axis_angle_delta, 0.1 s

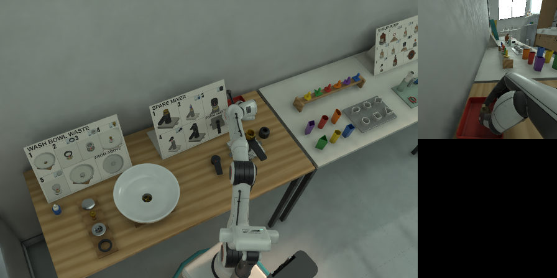R 692 -586 55, 61 -25 -75, -38 -93 0, 8, tips 22 45 176, 22 84 178, 9 64 89, -14 61 79, -31 60 72. Base. Camera -216 595 1752, 40 -43 -81, -62 -78 11

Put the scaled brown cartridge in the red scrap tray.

position: 0.0 0.1 -0.5; rotation: 0.58 0.80 -0.15 0.3; gripper: 0.0; thumb: 0.1 1.0 -0.3; index: 0.2 -1.0 -0.3; middle: 0.0 0.0 0.0; ring: 0.0 0.0 0.0; little: 0.1 -0.1 0.0
base: 0.0 0.0 0.0
